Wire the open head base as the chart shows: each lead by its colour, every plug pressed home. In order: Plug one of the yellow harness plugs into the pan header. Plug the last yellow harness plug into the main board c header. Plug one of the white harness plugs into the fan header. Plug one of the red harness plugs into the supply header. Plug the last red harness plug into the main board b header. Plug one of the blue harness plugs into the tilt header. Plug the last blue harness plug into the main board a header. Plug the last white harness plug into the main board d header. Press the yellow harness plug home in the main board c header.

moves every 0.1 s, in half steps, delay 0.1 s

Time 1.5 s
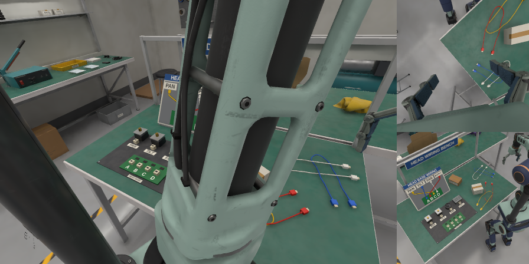C535 R595575313500600500441500581138e516481282

hold
B499502505
B495507517
B491514533
B487521549
B483526560
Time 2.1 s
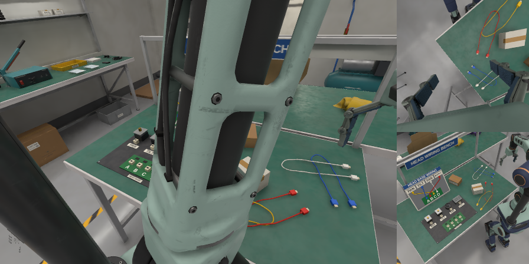C535 R584575324500600500434499575138e509481287

B481528566
B481528568
B482526564
B484523556
B488518544
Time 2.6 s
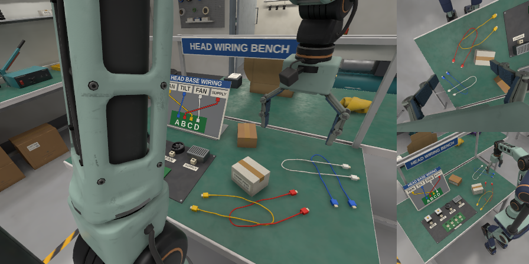C535 R553575348500600500419500559138e490481294

B492512530
B496506515
hold
hold
hold
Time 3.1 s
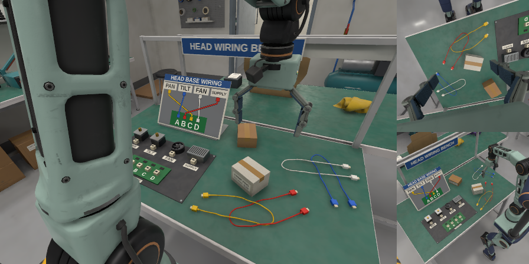C535 R541575355500600500415500552138e481481296

hold
R492512497495510502500
R486526493489520507500
R476542490483530513500
R469552485479538518500
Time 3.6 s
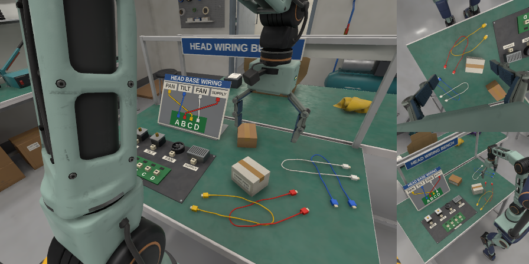C535 R539579353496600495421500561138e482481298

R465558484479542523500
R465558484481542523500
R466556482483544524500
R465558484484544526497
R465558484486544529500
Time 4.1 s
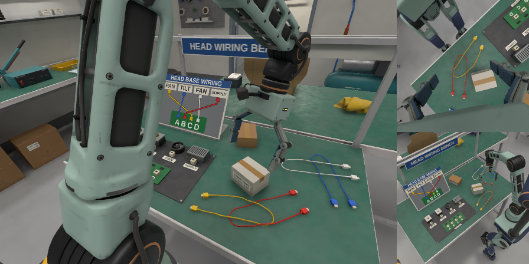C535 R530594349470594484452500588138e490487311

R465560486488544530482
R465558486492544529500
R464558483496546530460
R465558484498546531460
R467558486500544530460
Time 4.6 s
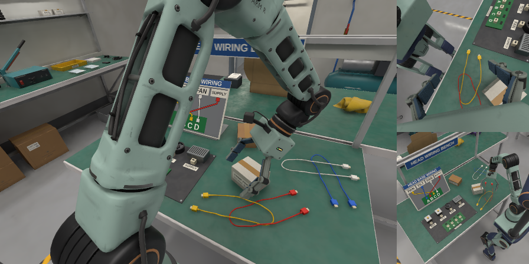C535 R520611345439579495492500600126e503495319

R464558488502544530460
R465558486505542529460
R467560491505534523460
R468564495505526517460
R477550500504514508473
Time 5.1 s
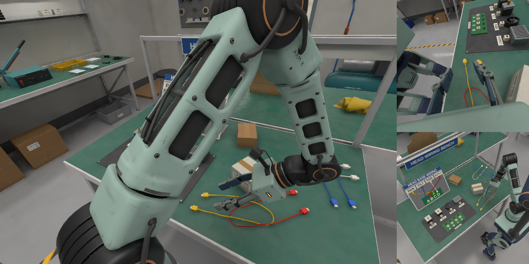C535 R511627342424561523529500596055e520507320

R487534502
R496516501
R498506499498500499500
hold
R500500500
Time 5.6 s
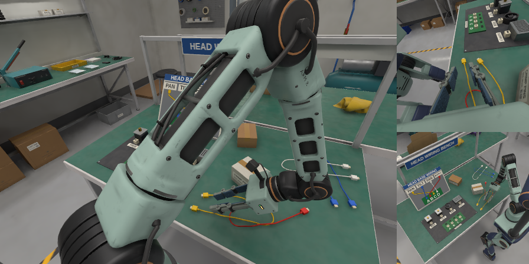C535 R508634342424559527533500594036e525513321

hold
hold
R485510507
R466520513
R449528518502500501500
R442534520e495518528
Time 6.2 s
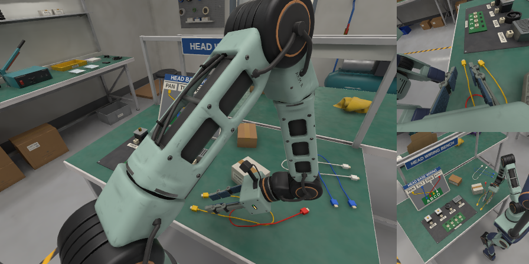C535 R503637345424559527533500594036e525514322

R447538520500498500500e496524530
R455536518e500524523
R471532511500500500500e505522517
R483526505
R493514502
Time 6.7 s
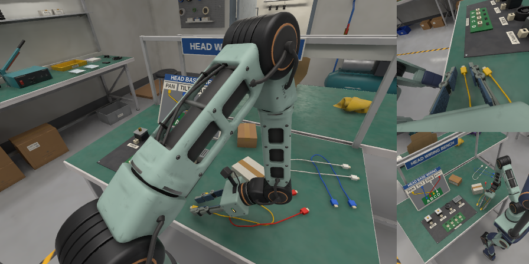C535 R491647349423558526532500595036e525520329

hold
hold
R500500500500500500464
hold
hold
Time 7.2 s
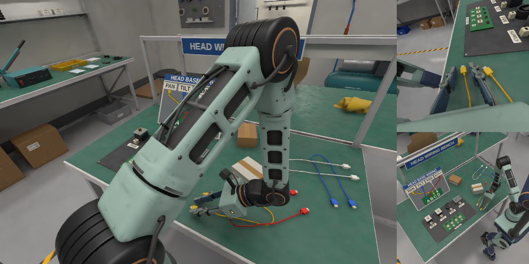C535 R491648349423558527533500595032e525521330

hold
hold
hold
hold
hold
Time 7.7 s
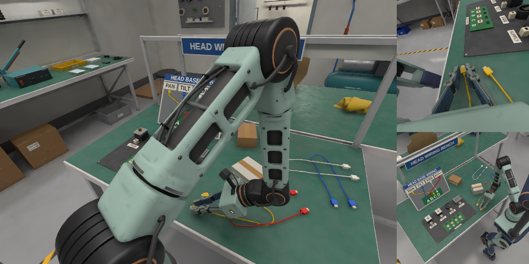C535 R491648349423558527533500595017e525521330

R496474505
R488446515499496496500
R476424528496488486500
R465410541493478477500
R460402549492470468500
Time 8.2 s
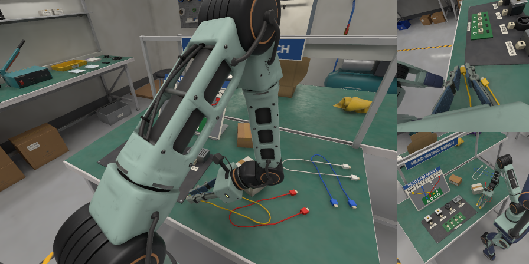C535 R486632355428567518524499597017e508504327

R456400553493468464500
R452404558496468463500
R449408563498466463500
R444424570500464462500
R438444576505464461500
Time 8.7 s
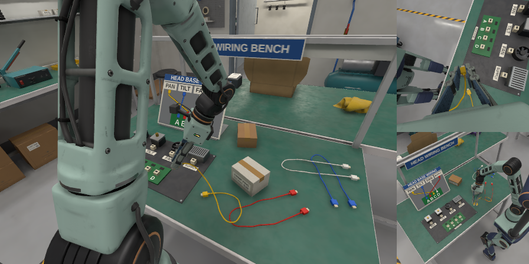C535 R474608369452588498495500600017e481487316

R431466584507464460500
R426486591512464460500
R423508594514466460500
R424522592516468465500
R421532593518466466500
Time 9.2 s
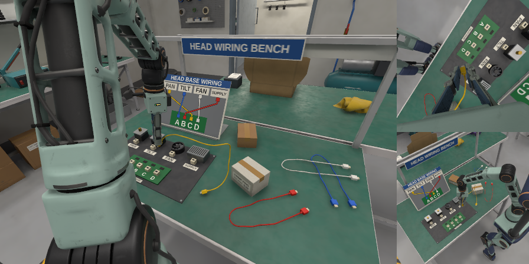C535 R454603393490599495462501592017e465488320

R424536592519468469500
R421538593521468469500
R423538594523468470500
R425538593527466471500
R425536593529466472500
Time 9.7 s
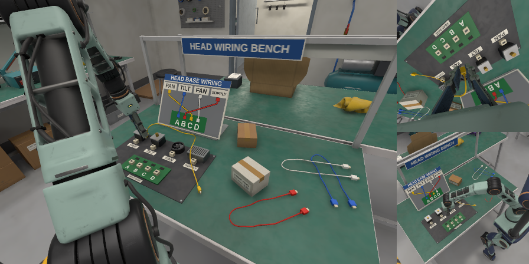C535 R430613421521596518433501574017e440504336

R427536593530468474500
R426540591529468476500
R433548583526474481500
R443554573521480488500
R461562556513486492500
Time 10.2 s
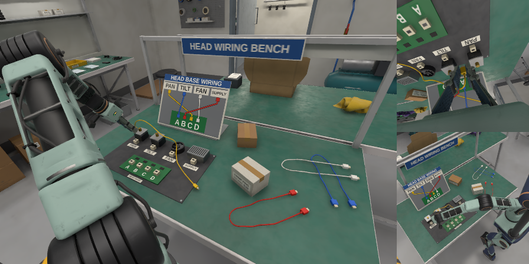C535 R410624445531583546417500555017e420525342

R477564536508490494500
R491554520
R502540507
R506522502
R504512499
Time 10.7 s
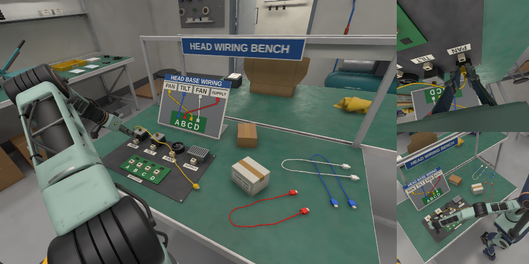C535 R406636450531581550414500552017e416536345

hold
hold
R503500499
hold
hold
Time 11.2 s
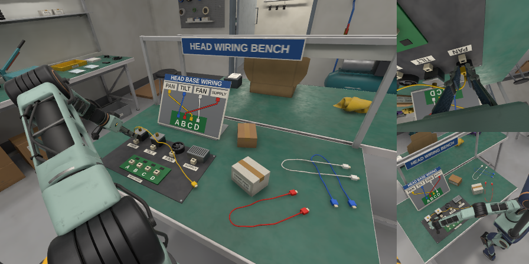C535 R407636450531581550414500552017e416537345

hold
hold
hold
hold
hold
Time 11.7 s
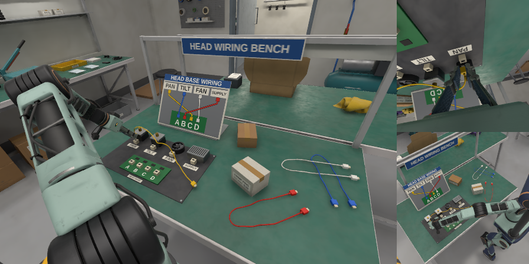C535 R407636450531581550414500552017e416537345

hold
hold
hold
hold
hold
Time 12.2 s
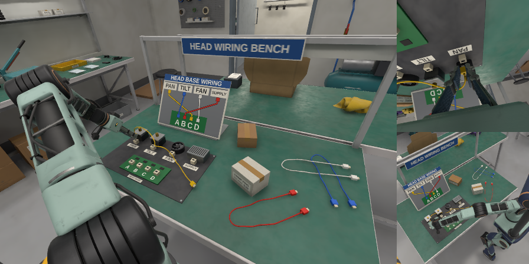C535 R407637450531581550414500552017e416537345

hold
hold
hold
hold
hold
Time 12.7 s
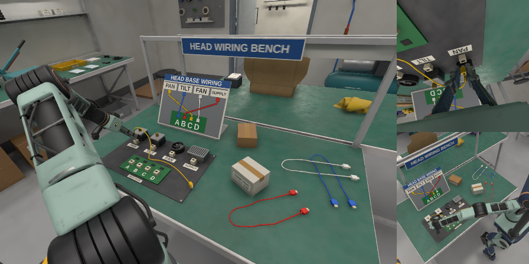C535 R407636450531581550414500552017e416537345

hold
hold
hold
hold
hold
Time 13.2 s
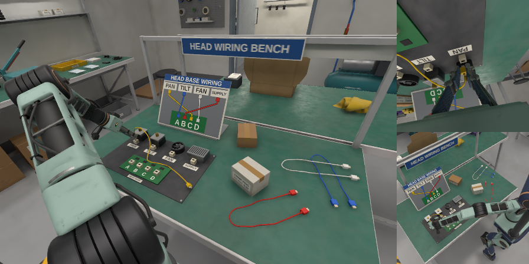C535 R407636450531581550414500552017e416537345

hold
hold
hold
hold
hold
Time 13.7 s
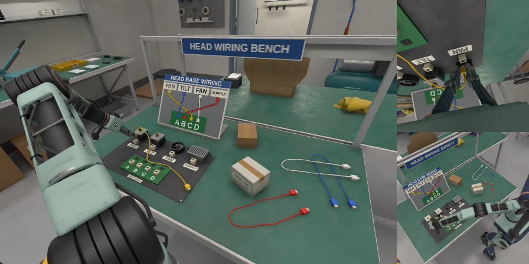C535 R407636450531581550414500552017e416537345

hold
hold
R498504499502500501500
R496510499502498501500
R494512498502498501500
R496512499
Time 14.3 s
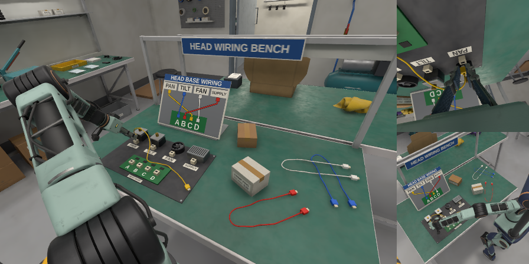C535 R406638450530581551414500551017e415537345

R498512499
R498510499
R499506502
R501506503
hold
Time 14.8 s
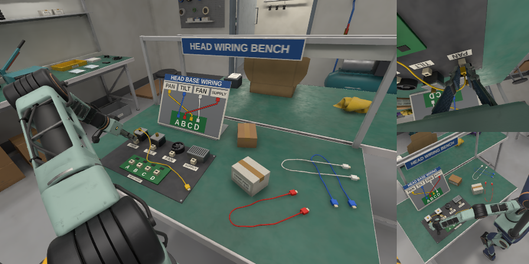C535 R406640450530580551414499551017e415538345

R500508500
R500514500
R502520501
R502526501500500500500
R502530501
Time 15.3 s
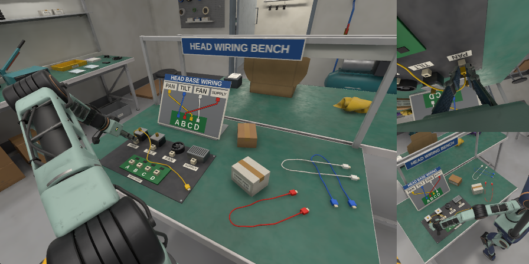C535 R405641450530580552414499551017e414539345

R502530501
R502522501
R504516501
R504508501
R504502501
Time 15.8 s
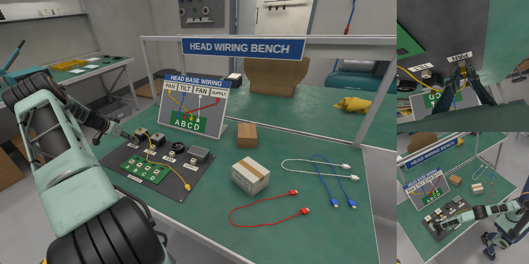C535 R405642450530580553414499551017e413540345

R502500501
R502498501
hold
hold
R502500501500500500513
hold
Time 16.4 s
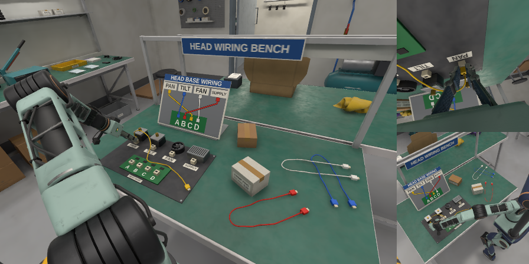C535 R405642450530580552414499551017e414539345

hold
hold
hold
hold
R492478487
R484454473
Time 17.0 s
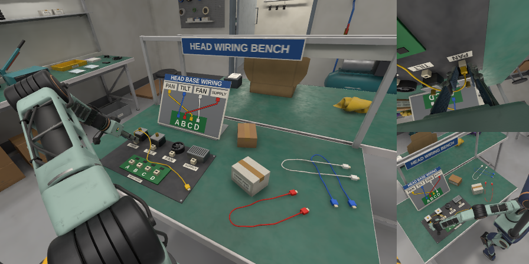C535 R406642450530580552414499551030e414538344

R476430458
R476418447498498499500
R489412441490490503500
R510416440480480510500
R537440449468472512500
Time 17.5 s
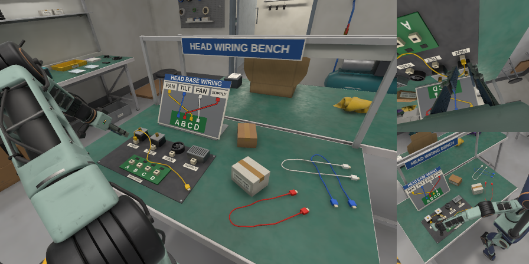C535 R401621436525583550411499546030e420515333

R552462459462464512500
R560480462460462512500
R562486460461462510500
R565494459459460507500
R565502459458462505500
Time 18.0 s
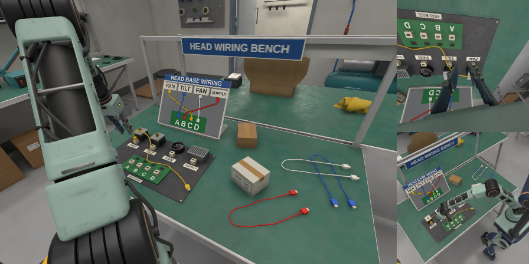C535 R414613425505596527401500517030e444504337

R568508458458462500500
R566508457458462498500
R566506457460462494500
R570506457458460492500
R568506456460460488500
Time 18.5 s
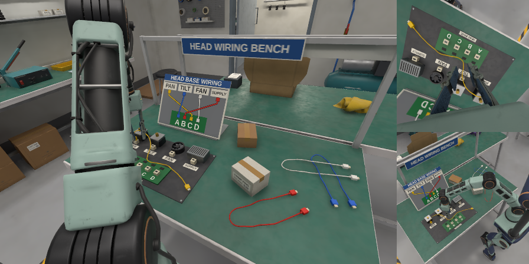C535 R432614413502600491402500481030e459508345

R569504458461462484503
R569500458464462481500
R569498458465460479505
R570494457465460477500
R568496458469462474500
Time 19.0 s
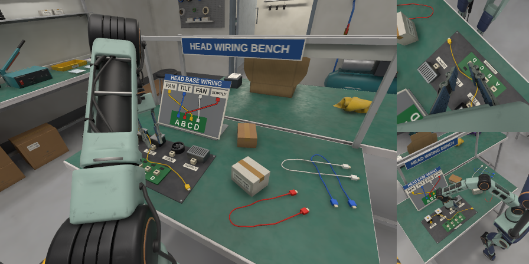C535 R453614400528587460418500443035e459518353

R559512463476468477500
R551530469481476481500
R533534480489486488500
R514528490
R504518495
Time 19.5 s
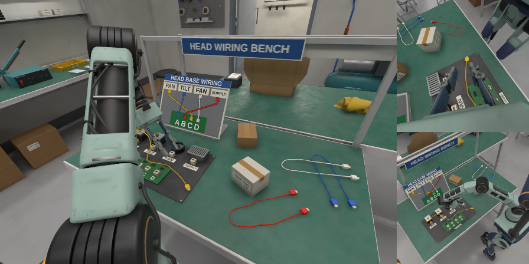C535 R465619392550573454433500426035e457522355

hold
R500502500
hold
hold
hold
R509512493496508499500
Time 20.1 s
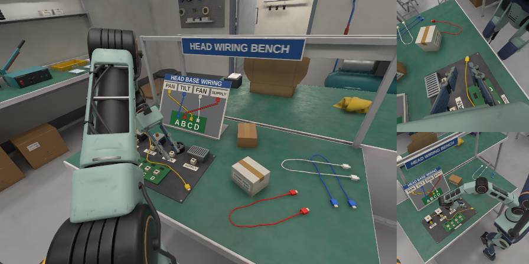C535 R466620392550573455433500426035e457522355

R519524483491518495500
R528540474486528491500
R533550467485534488500
R537560462485536488500
R538566458487532489500
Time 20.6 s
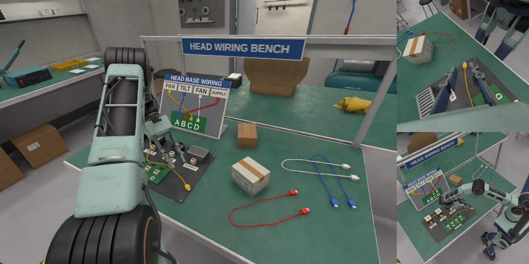C535 R472630386543564437418499443035e460532360

R528562461492518493500
R517558468496508499500
R510546478
R509532486500500500465
R505516493
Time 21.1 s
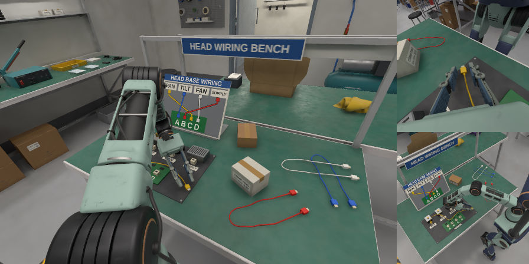C535 R478645377536558428411499455035e464544365

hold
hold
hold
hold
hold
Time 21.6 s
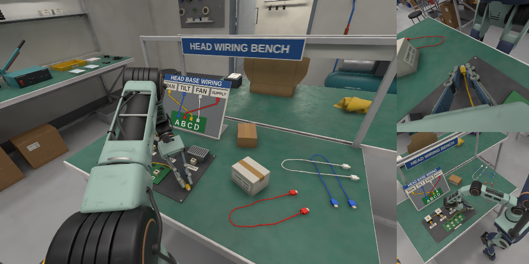C535 R478646377537559428411500454017e464545365

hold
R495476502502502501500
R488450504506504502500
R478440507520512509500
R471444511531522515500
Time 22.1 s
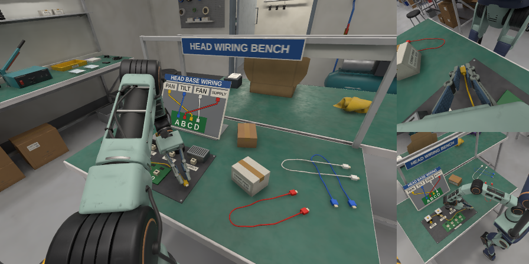C535 R476638378532565431409500458018e466534362

R470448513539530516500
R470454513542532514500
R468454512544530513500
R468454514545530511500
R467458516546530508500
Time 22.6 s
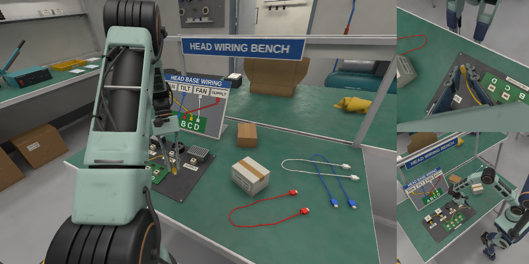C535 R467625381507591458401500485017e473506344

R466464518547530506500
R462472517546530503500
R460478518544530501500
R457486519546530497500
R457494521547530493500
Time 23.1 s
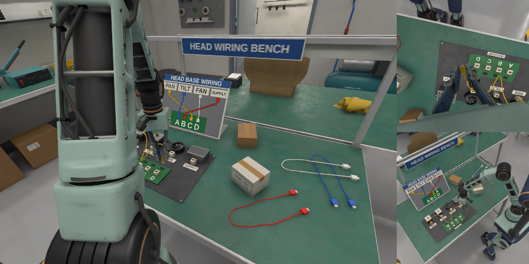C535 R458618385499600496401500511017e470492326

R457500521543526492500
R457504519539524490500
R461506516536524489500
R461506516531522490500e427504483
R463508515529522489500e423512490
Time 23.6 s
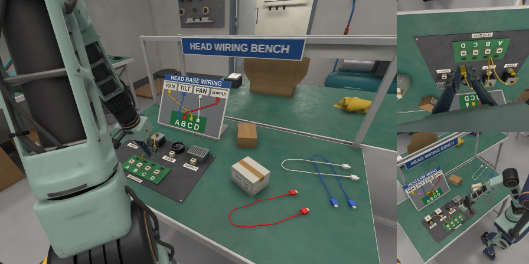C535 R446619390511594532406499534017e455486314

R461520516528520486500e402526496
R453534520526518486500
R454546522524516487500
R464556517518512491500e374570497
R477558511510506495500e401566499
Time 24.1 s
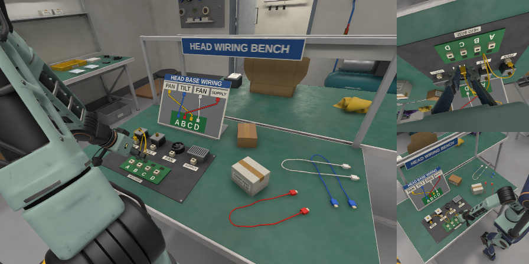C535 R434630395528582550413500550017e422499313

R489546507e436550501
R499530504e463530502
R502514501e483514500
Re494506500
hold
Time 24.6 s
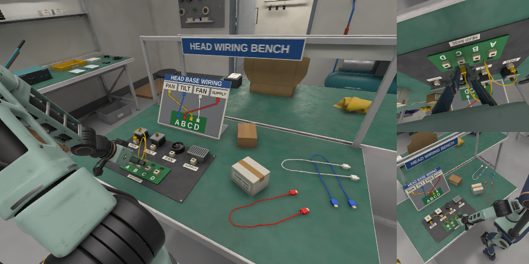C535 R433637396530581551414500551017e412507313

hold
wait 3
Re513494511
R500502500e530488523
Re540486531
R500500500e546484533
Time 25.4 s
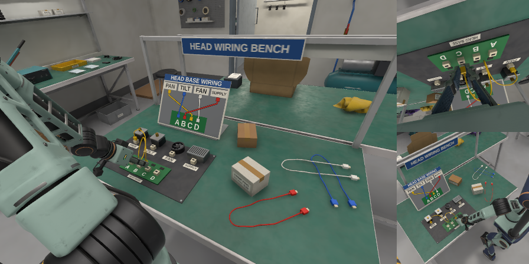C535 R433637396530581551414500551017e415505316

Re549486536
Re551488537
Re551492535
Re551494535
R500500500499500502500e551498535
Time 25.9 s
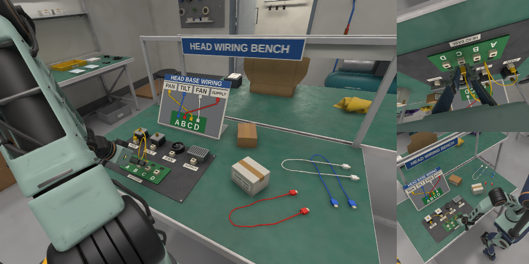C535 R433637396530581551414500551017e428502325

Re551500535
Re553504535
Re551508535
Re551510535
R498502499e555514536
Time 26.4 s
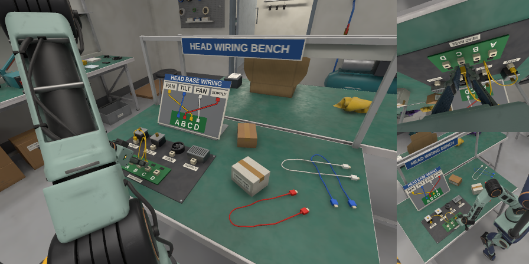C535 R433637396530581551414499551017e442502334

Re555518536
R500500500e557522537
Re559526537
Re560532536
R500502500e562538536
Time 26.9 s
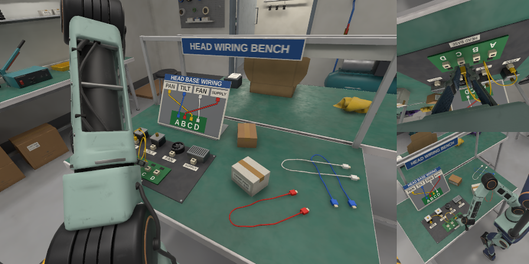C535 R433637396530581551414499551017e461509346

Re562542536
Re562550536
Re562556536
Re560562534
R497500501e557568530
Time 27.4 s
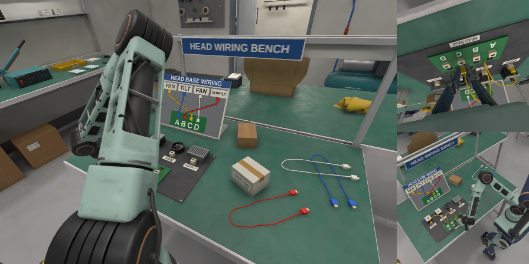C535 R433637396530581551414500551017e475520354

R500500500505500498500e532556524
R501502498513500494500e495530515
R499502497515500493500
R497500497518500491500
R499500496518502491500
